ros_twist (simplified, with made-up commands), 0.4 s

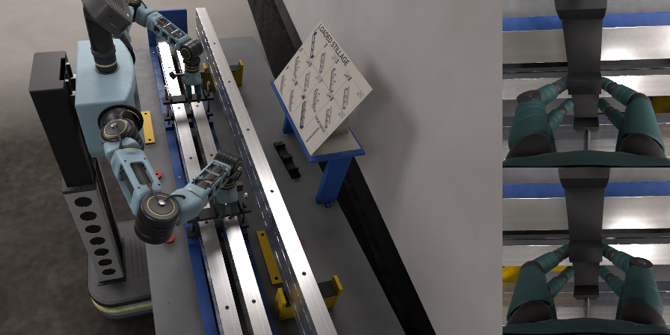R 347 -298 188, 0 0 -100, -1 100 0, 33, tips 19 -25 130, 19 24 130, -19 24 131, -19 -25 131. L 341 302 187, 0 0 -100, 3 100 0, 33, tips 19 23 130, 19 -27 130, -19 -26 130, -19 24 130. Base. Camera 145 -1065 1265, 23 64 -74, 96 -25 8

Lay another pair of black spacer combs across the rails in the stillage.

right_twist: {linear: {x: -0.002, y: -0.001, z: -0.068}, angular: {x: 0.00, y: 0.00, z: 0.00}}
right_gripper: {position: 0.019}
right_thumb: {thumb_x: 0.000, thumb_y: 0.000, thumb_z: 0.000}
right_index: {index_x: 0.000, index_y: 0.000, index_z: 0.000}
right_middle: {middle_x: 0.000, middle_y: 0.000, middle_z: 0.000}
right_ring: {ring_x: 0.000, ring_y: 0.000, ring_z: 0.000}
left_twist: {linear: {x: -0.001, y: 0.000, z: -0.067}, angular: {x: 0.00, y: 0.00, z: 0.00}}
left_gripper: {position: 0.019}
left_thumb: {thumb_x: 0.000, thumb_y: 0.000, thumb_z: 0.000}
left_index: {index_x: 0.000, index_y: 0.000, index_z: 0.000}
left_middle: {middle_x: 0.000, middle_y: 0.000, middle_z: 0.000}
left_ring: {ring_x: 0.000, ring_y: 0.000, ring_z: 0.000}
cmd_vel: {linear: {x: 0.000, y: 0.000}, angular: {z: 0.000}}
